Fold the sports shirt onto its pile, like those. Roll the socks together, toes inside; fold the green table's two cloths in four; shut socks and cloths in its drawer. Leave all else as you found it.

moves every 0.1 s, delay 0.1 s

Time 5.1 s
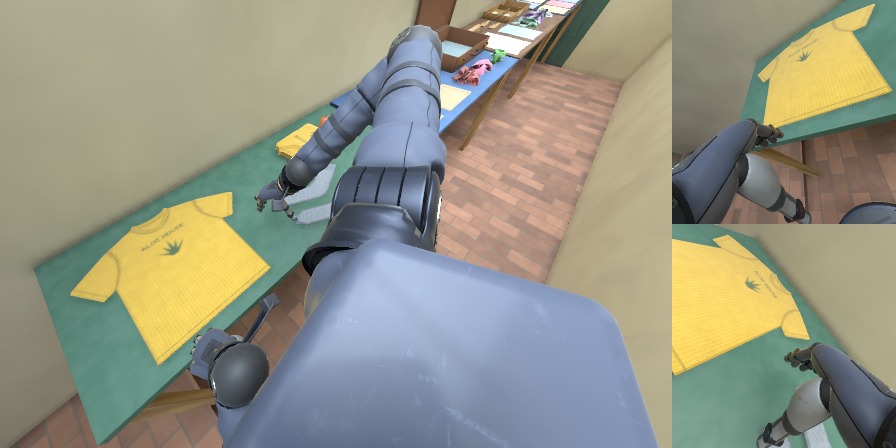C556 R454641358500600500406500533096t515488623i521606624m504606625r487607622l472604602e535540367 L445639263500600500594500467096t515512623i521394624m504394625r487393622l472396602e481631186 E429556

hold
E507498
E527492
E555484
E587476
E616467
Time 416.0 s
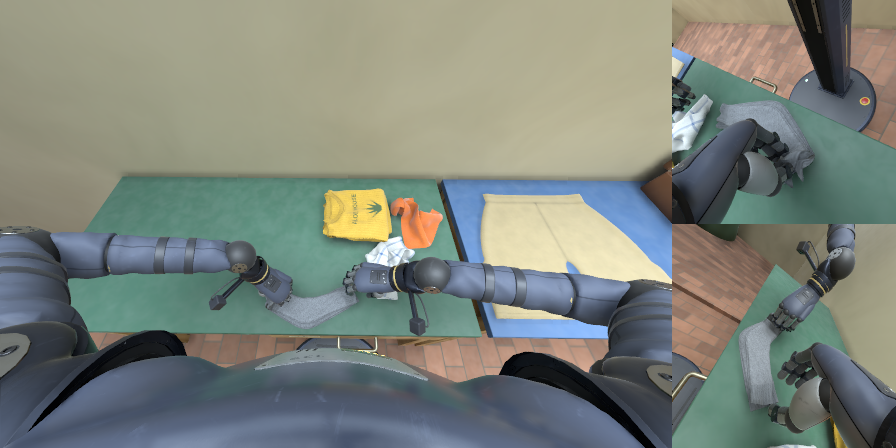C558 R518655291487599503403486519035t515522625i521571625m504571625r487573622l472574609e622589267 L455669292471594515416467543000t517455621i521440625m504444623r488445622l472443610e382578285 E503558

L512503494507500514500
L511505494507500512500r500501500
L510507495506500511500m500502500
R500500500 L509507495506500512500
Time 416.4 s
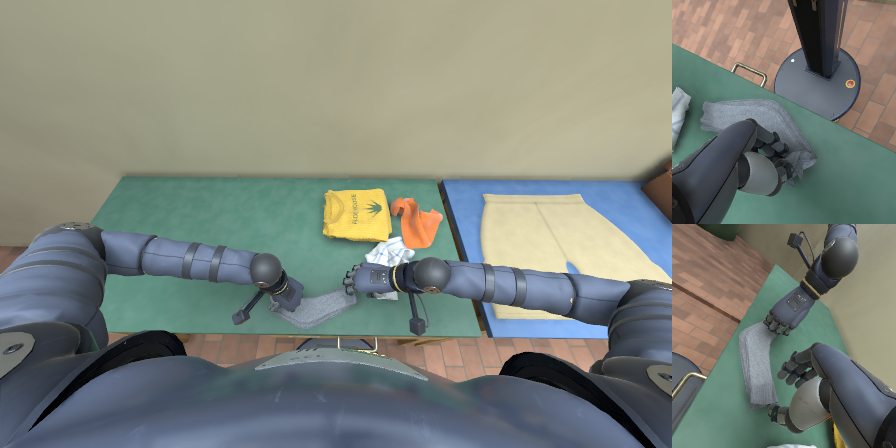C558 R518655291487599503403486519035t515522625i521571625m504571625r487573622l472574609e622589267 L459670290452585524425447539000t517455621i521440625m504444623r488445622l472443610e392586291 E503558

L507505496505500509500l500501500
Li499512496m500502499
hold
hold
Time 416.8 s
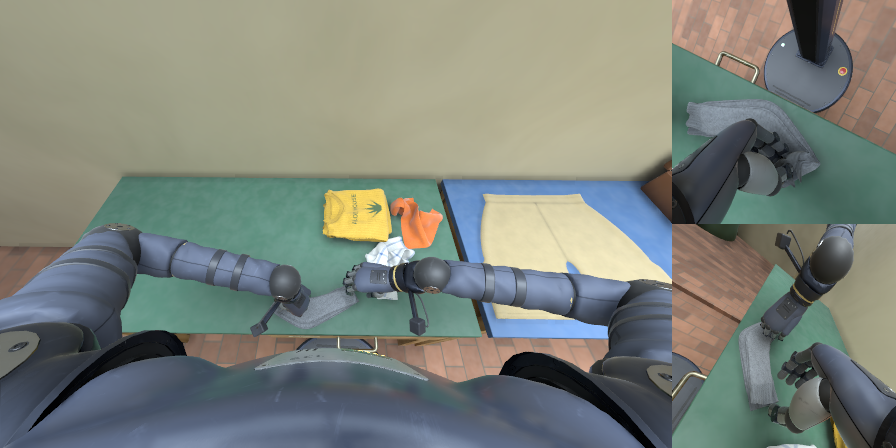C558 R518655291487599503403486519035t515522625i521571625m504571625r487573622l472574609e622589267 L461672289443576530432435535000t517455622i521440625m504444624r488446622l472444610e400592294 E503558

Lm500502499
hold
L501500500499500498500
L502500499496500493500t500495498i499508497m500500501r500498500l500498500
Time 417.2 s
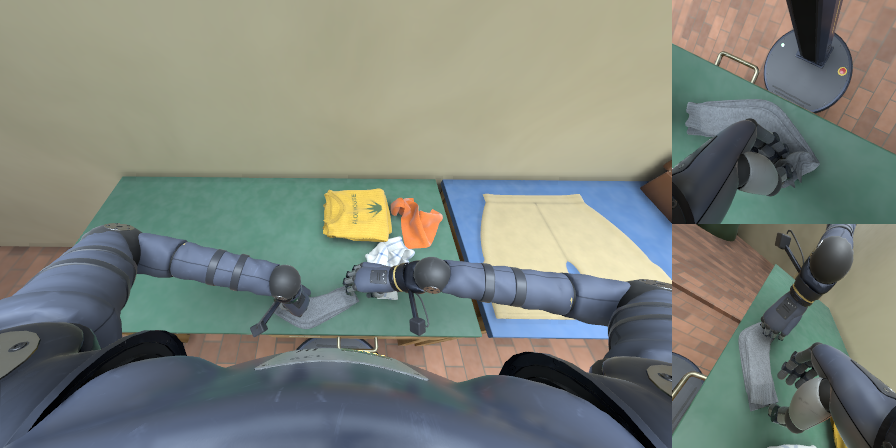C558 R518655292487599503403486519035t515522625i521571625m504571625r487573622l472574609e622589267 L461672289443577530432436535000t517455622i521441625m504444624r488446622l472444610e400592294 E503558

L502499498493500488500t499507501i500501499m500496501r500493500l500494500
L503499498492500486500t498513503i500498500m500494502r500492500l500492500
L503499499493500485500t499515503i500495500m500492501r500492500l500492500
L503499499493500485500t499512502i500494501r500494500l500494500
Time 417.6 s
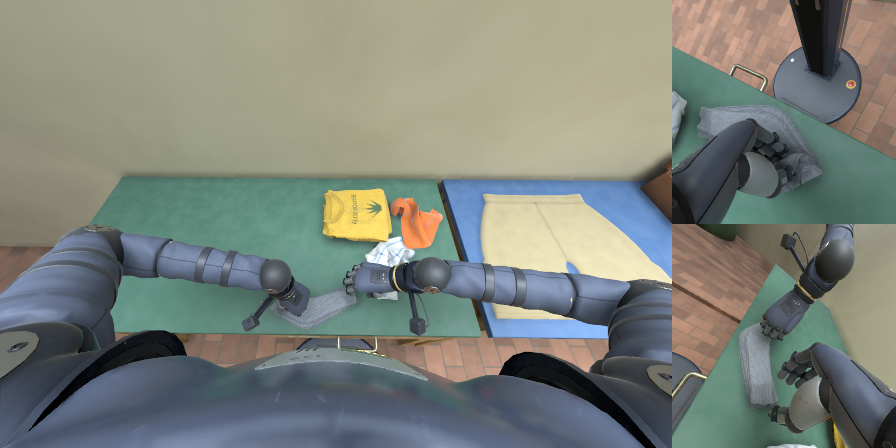C558 R518655292487599503403486519035t515522625i521571625m504571625r487573622l472574609e622589267 L463672288455586523423449540004t516461623i521441625m504441625r488441622l472439610e394589291 E503558

L503499498492500485500i500495500m500495500r500495500l500495500
L503499498492500485500t500504500i500496500m500496500r500496500l500496500
L504500499493500485500
L505500498493500485500m500499500
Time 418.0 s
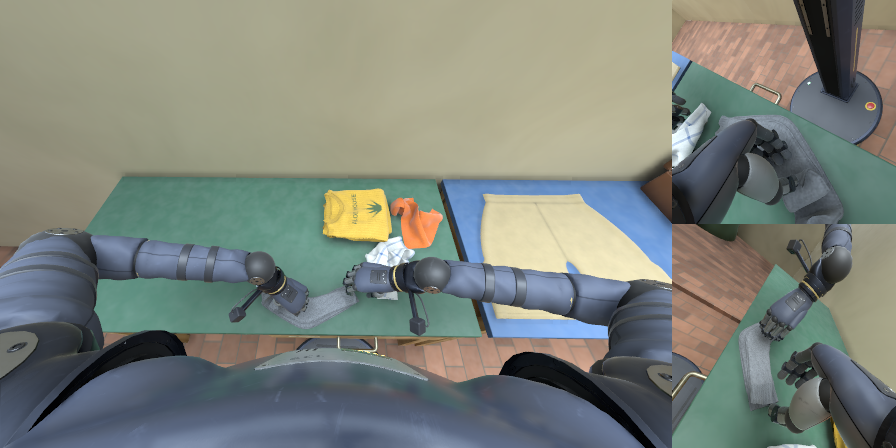C558 R518655292487599503403486519035t515522625i521571625m504571625r487573622l472574609e622589267 L465672287475596512415472544023t515472625i521435625m504434625r488434622l472432610e387584287 E503558

L507501497492500485500
L508501496491500484500
L506499497492500485500t500501500i500499500m500499500r500499500l501498500e496498495
L501492500495499488500e493494494
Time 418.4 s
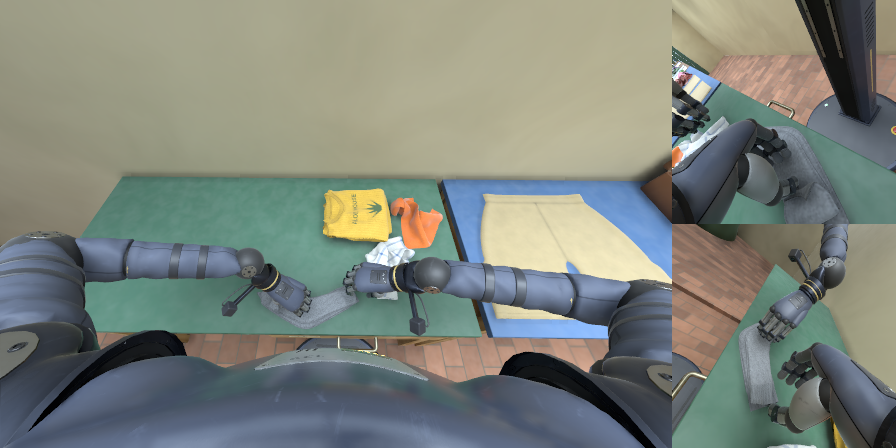C558 R518655292487599503403486519035t515522625i521571625m504571625r487573622l472574609e622589267 L469672285497600501411497546025t515473625i521433625m504433625r488433622l472431610e384582284 E503558

L497485502496499491500t500502500i500498500m500498500r500498500l500497500
L495482502496500492500m500498500r500498500
L491483503496501493500t500503500i500497500m500497500r500497500l500497500
L482488509496500493500
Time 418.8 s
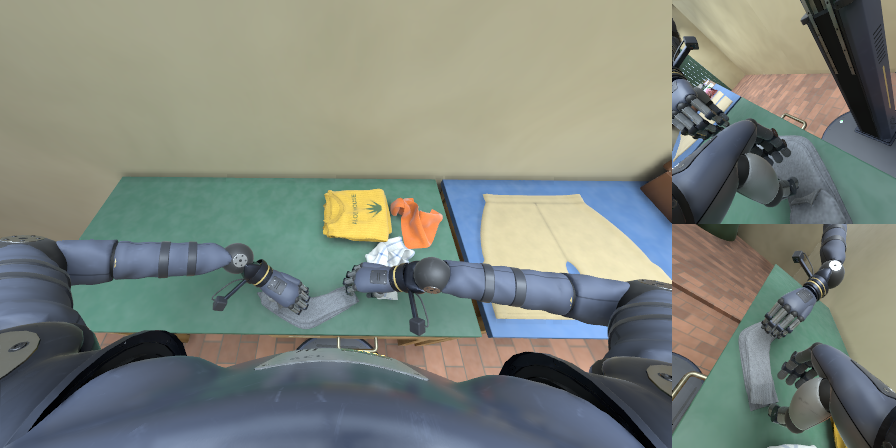C558 R518655292487599503403486519035t515522625i521571625m504571625r487573622l472574609e622589267 L469667286513599494412514545028t515475624i521431625m504431625r488431622l472428610e380580281 E503558

L474493514496500493500t500504500i500497500m500497500r500497500l500497500
L469495515496500493500
L469495516496500493500t500504500i500497500m500497500r500497500l500497500
L469495516496500494500
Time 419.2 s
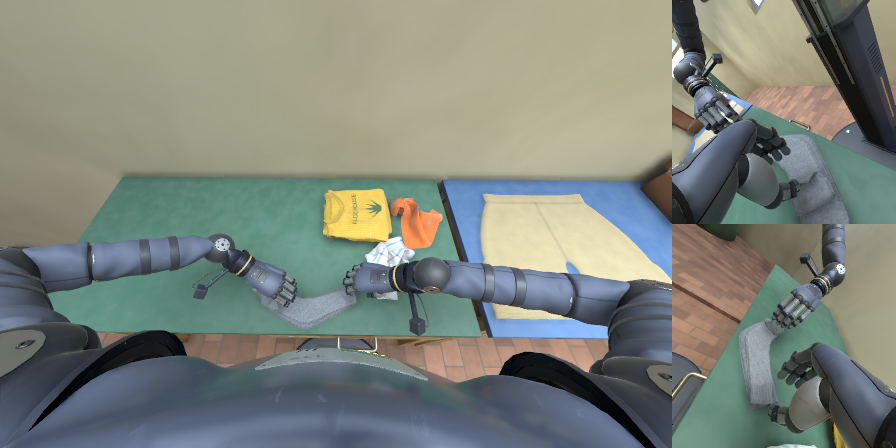C558 R518655292487599503403486519035t515522625i521571625m504571625r487573622l472574609e622589267 L459663290523597489414526544035t515478624i521428625m504428625r487428622l472425610e376577275 E503558

L474496514497500494500m500498500r500498500
L485498507
hold
L500500500
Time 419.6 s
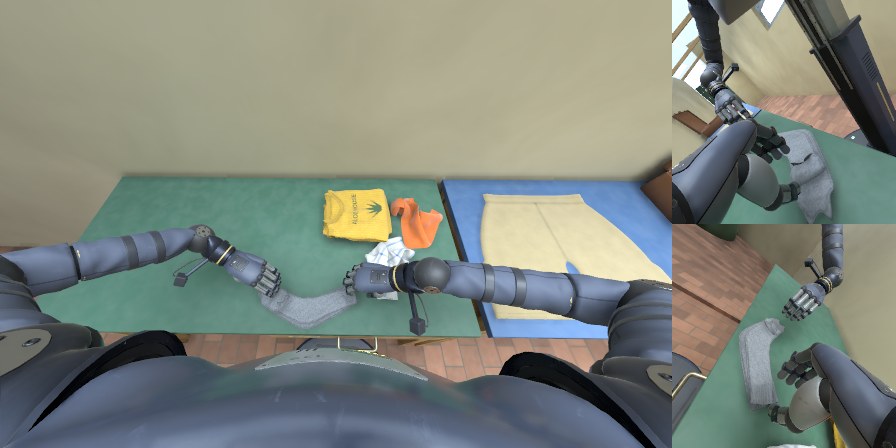C558 R518655292487599503403486519035t515522625i521571625m504571625r487573622l472574609e622589267 L449661295531594485416535543040t514481624i521426625m504426625r487425622l473424610e374576272 E503558

hold
L501501500500500501500t501502500i500497500m500498500r500497500l500497500
L502506499501500503500
L503510498503500506500t500505500i500495500m500495500r500495500l500495500
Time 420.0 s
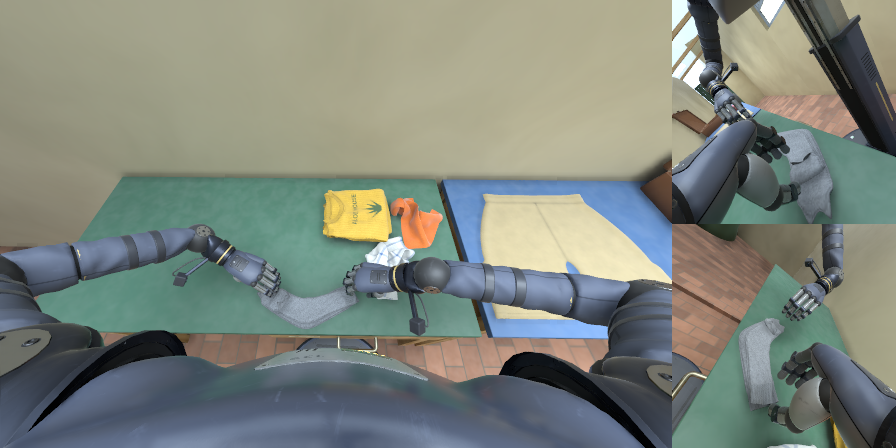C558 R518655292487599503403486519035t515522625i521571625m504571625r487573622l472574609e622589267 L449662295530594485416533543042t515481624i521425625m504425625r487424622l473422610e374576272 E503558

L503511498504500507500t500504500r500497500
L503511499503500506500t500505500i500496500m500495500r500496500l500496499e502499506
L503511499503500506500i500497500r500497500l500497499
L502511499503500506500t500505500i500495500m500496500r500495500l500495500
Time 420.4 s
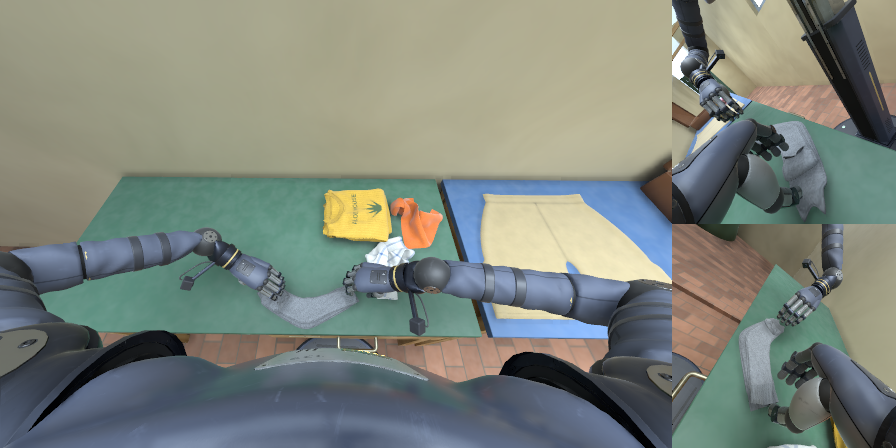C558 R518655292487599503403486519035t515522625i521571625m504571625r487573622l472574609e622589267 L450667295521597489413524544051t515486624i521420625m504420625r487419622l472417609e375576274 E503558

L502511498503500506500m500497500
L502511498503500506500l500498500
L502510499503500504500
L501509500502500503500
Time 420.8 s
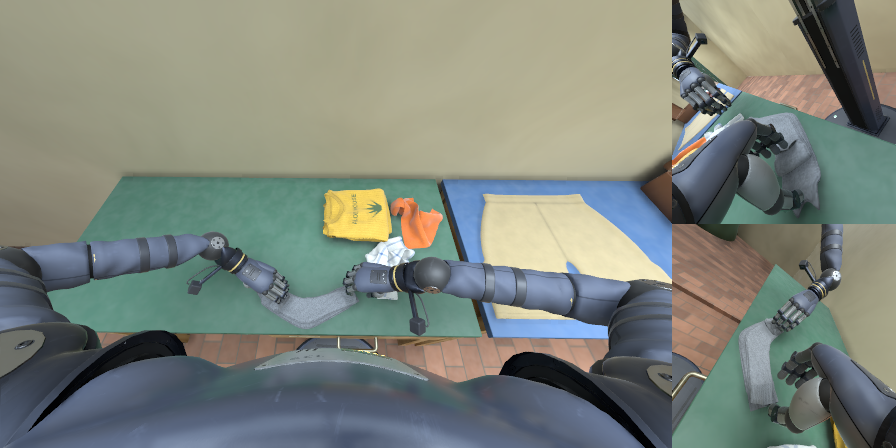C558 R518655292487599503403486519035t515522625i521571625m504571625r487573622l472574609e622589267 L451671295512599493412514545059t515490624i521416625m504416625r487415622l472413609e376577276 E503558

L500510500501500502500
L500509500501501502500
L500508499
L501505499t500498500i500501500m500501500r500505500l500505500
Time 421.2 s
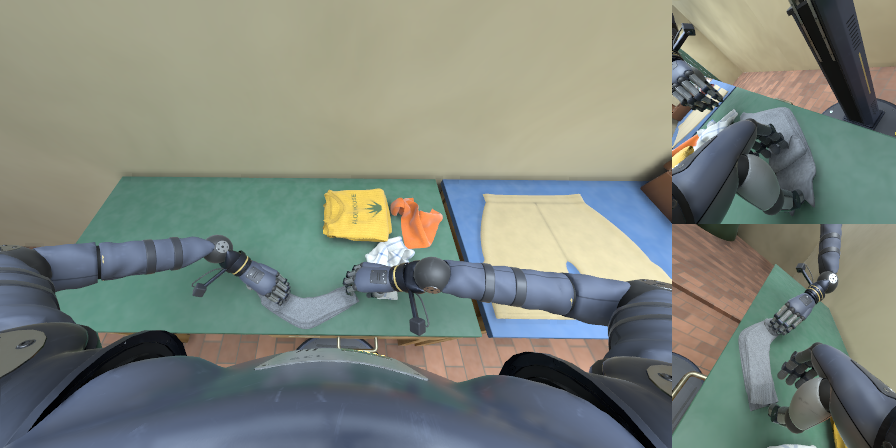C558 R518655292487599503403486519035t515522625i521571625m504571625r487573622l472574609e622589267 L451675295509599495412510546059t515490624i521416625m504416625r487415622l472413609e378579277 E503558

Lt500493500i500504500m500502500r500507500l500506500
L502501499t500496500m500504500r500504500l500503500
L502501499t500494500m500502500r500504500l500503500
L502501499t501489499i500507500m500504500r500503500l500503500
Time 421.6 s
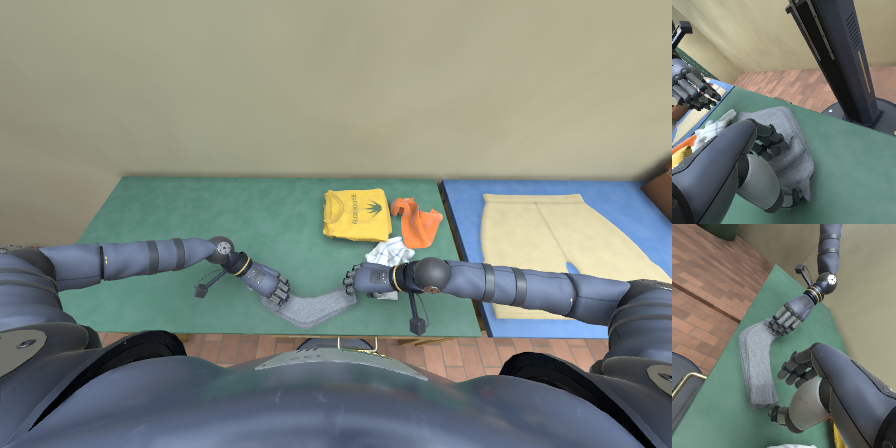C558 R518655292487599503403486519035t515522625i521571625m504571625r487573622l472574609e622589267 L451676294509599495412510546053t515487625i521419625m504419625r487421622l472418609e378580277 E503558

L502501499t501481497i499510499m500505499r500504500l500504500
L502501499i500510499m500506499r500504500l500504500
L502500499t501486497i500511499m500508499r500506500l500506500
L502500499t499508502i500499501m500500501r500503500l500503500
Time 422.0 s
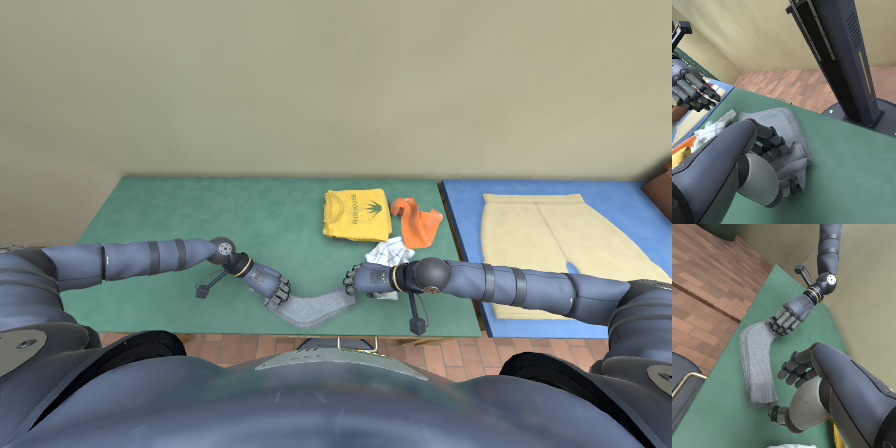C558 R518655292487599503403486519035t515522625i521571625m504571625r487573622l472574609e622589267 L452676294509599495412510546029t516470622i521427625m504425625r487425622l472423609e378580277 E503558

Li500499501m500501501r500501500l500501500
L501501499t499509503r500502500l500502500
L502501499t500497500i500502500m500501500r500505500l500505500
L503501498t500497500i500504500m500505500r500504500l500504500
